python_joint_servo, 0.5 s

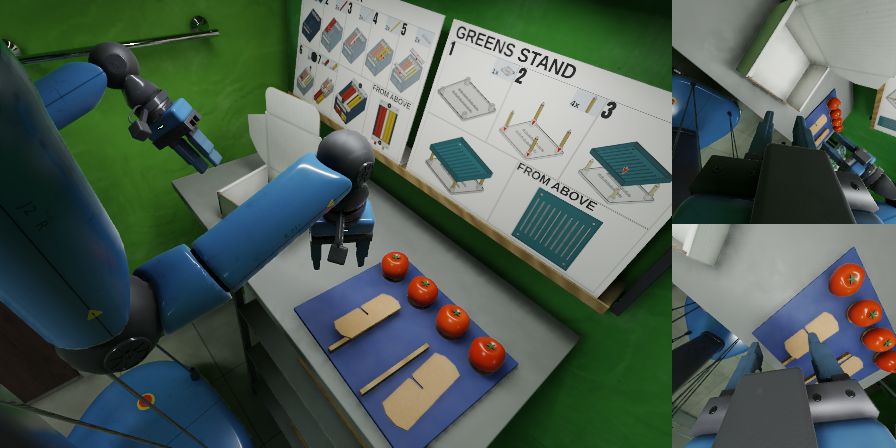R joints 6 -4 114 4 -104 -54, 425 -237 138, 11 6 -99, 75 -65 4, 66. L joints -4 -18 128 25 -84 42, 395 100 183, 37 -45 -81, 45 -68 58, 30. Torso joints 787. Base. Camera 75 -508 631, 57 46 -68, 68 -73 7
right.servo_j([0.104, -0.069, 1.988, 0.069, -1.817, -0.942])
right.gripper.move(0.066)
left.servo_j([-0.067, -0.323, 2.227, 0.442, -1.458, 0.725])
left.gripper.move(0.030)
torso.move(0.787)
base.move(0.000, 0.000, 0.000)

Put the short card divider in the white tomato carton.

right.servo_j([0.162, -0.012, 1.872, 0.050, -1.783, -0.635])
left.servo_j([-0.067, -0.323, 2.227, 0.441, -1.459, 0.726])
